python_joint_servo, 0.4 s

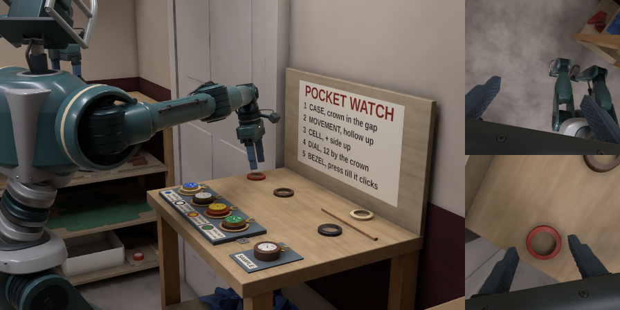R joints 92 1 -106 35 -85 84 -84, 638 -107 52, 7 -15 -99, -89 -46 1, 68. L joints 13 116 23 125 -48 102 -138, 264 322 289, 0 0 -100, 0 -100 0, 110. Torso joints 367. Base. Camera -551 -1231 564, 67 69 -29, 72 -70 -1
right.servo_j([1.612, 0.026, -1.851, 0.612, -1.487, 1.471, -1.461])
right.gripper.move(0.068)
left.servo_j([0.220, 2.017, 0.397, 2.181, -0.838, 1.776, -2.411])
left.gripper.move(0.110)
torso.move(0.367)
base.move(0.000, 0.000, 0.000)

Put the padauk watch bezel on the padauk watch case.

right.servo_j([1.606, 0.034, -1.854, 0.631, -1.494, 1.454, -1.447])
left.servo_j([0.220, 2.017, 0.397, 2.180, -0.837, 1.775, -2.411])
